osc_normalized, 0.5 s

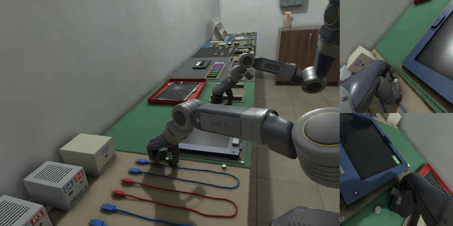R 492 -216 -7, 0 0 -100, 90 45 0, 8, tips 17 30 107, 18 62 108, 6 44 74, -9 40 66, -21 39 60. L 606 222 -7, 0 -1 -100, -94 34 -1, 4, tips 18 -32 106, 19 -59 107, 7 -44 74, -10 -40 66, -21 -39 59. Base. Camera 357 760 444, 34 -84 -42, -94 -33 -10

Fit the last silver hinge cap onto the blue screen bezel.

[0.000, -0.005, 0.075, 0.000, 0.000, 0.000, 1.00, 0.005, 0.019, -0.010, 0.008, -0.010, -0.013, 0.004, -0.001, -0.032, -0.006, 0.000, -0.031, 0.008, 0.000, -0.022, 0.002, -0.002, 0.070, 0.000, 0.000, 0.000, 1.00, 0.005, -0.028, -0.016, 0.004, 0.015, -0.008, 0.001, 0.000, -0.037, 0.001, 0.000, -0.027, 0.007, -0.004, -0.023, 0.000, 0.000, 0.000]
